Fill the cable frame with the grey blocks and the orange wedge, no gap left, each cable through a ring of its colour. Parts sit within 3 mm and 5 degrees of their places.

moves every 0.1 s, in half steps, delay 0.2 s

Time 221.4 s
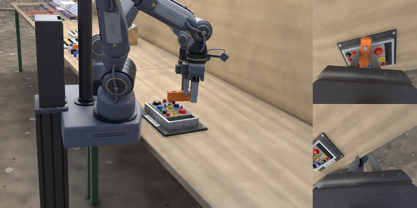C521 R535616568500600500497500400033e466522554 L535642656500600501520501402029e492536698

L492502425500470500500
L495506442498484500500
L496510456498494500500
L496510477
L497510493
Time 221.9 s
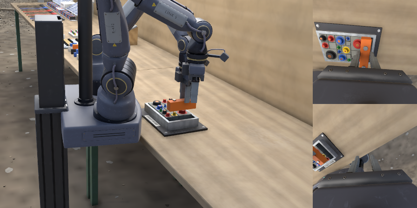C521 R535616567500600500497500400033e466522554 L534644636500600500543500410029e498537685

L498506500
hold
hold
hold
hold
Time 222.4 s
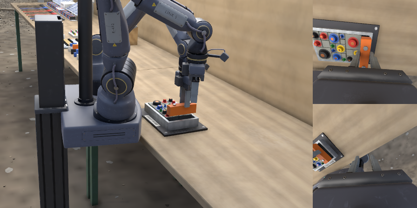C521 R535616568500600500497500400033e466522554 L534646634500600500543500410029e499538683

hold
hold
L497496504
L497496506
hold
L498498502
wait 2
L498502500
L498506500
L498506502
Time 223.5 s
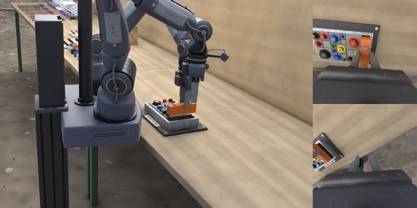C521 R535616568500600500497500400033e466522554 L534646634500600500543500410029e499538684

L498506502
L498508502
L498510502
L498508502
L498508502
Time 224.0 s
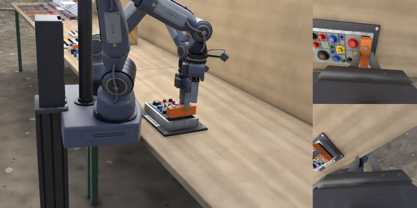C521 R535616568500600500497500400033e466522554 L534649634500600500543500410029e500539683

L498508502
L496508499
L496508499
L498508502
L498508502
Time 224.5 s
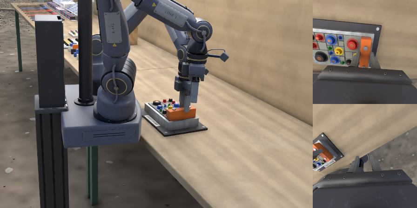C521 R535616568500600500497500400033e466522554 L534652634500600500543500410029e501540682

L498508502
L498508502
L498508502
L498508502
L498508502
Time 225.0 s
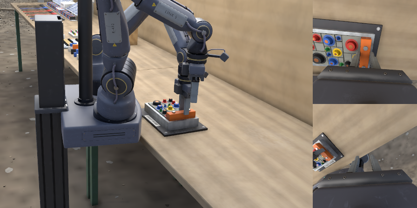C521 R535616568500600500497500400033e466522554 L534655634500600500543500410029e503541681

L498508502
L498508500500500500510
L498506500500500500505
hold
L498500502
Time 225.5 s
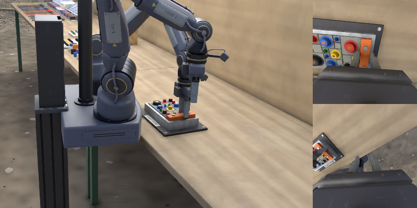C521 R535616568500600500497500400033e466522554 L534658634500600500543500410029e504543679

hold
hold
hold
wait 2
L498486502
L498470502
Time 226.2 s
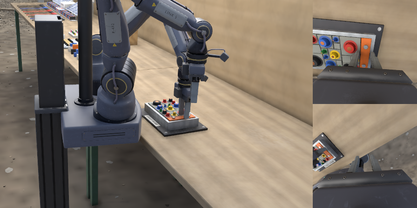C521 R535616568500600500497500400033e466522554 L534658634500600500543500410034e504543679

L496452501
L495436503500500500540e473478525
L493420505500500500540
L490410508500500500540
L485406513500500500540
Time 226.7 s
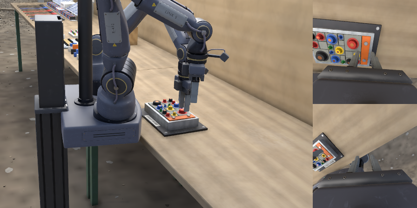C521 R535616567500600500497500400033e466522554 L533646635500600500543500410034e497537685

L480406519500500500540
L468416526500500500540
L458430537500500502536
L453456544
L448484547
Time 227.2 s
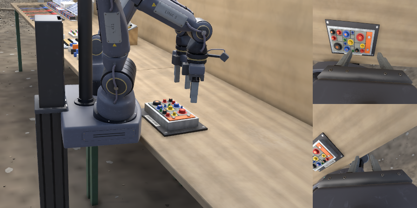C521 R535616568500600500497500400033e466522554 L528622639500600500543500410092e480527694

L454498540
L465500532
L478500520
L486498511
hold
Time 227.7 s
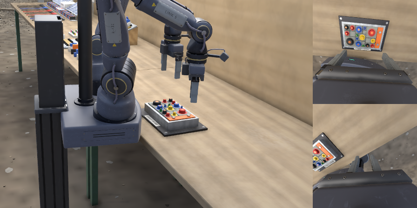C521 R535616568500600500497500400033e466522554 L517619650500600500543500410110e468524700

hold
hold
hold
hold
hold
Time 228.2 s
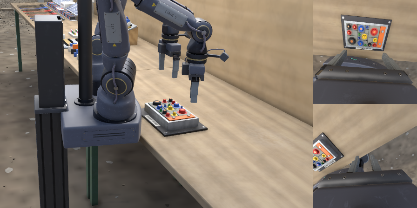C521 R535616568500600500497500400033e466522554 L516618651500600500543500410110e467524700

hold
hold
hold
hold
hold
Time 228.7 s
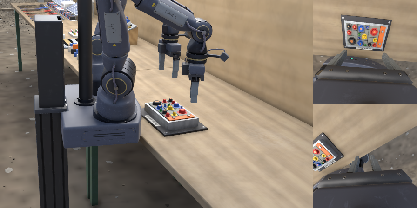C521 R535616568500600500497500400033e466522554 L516618651499600500543500410110e467524700

done
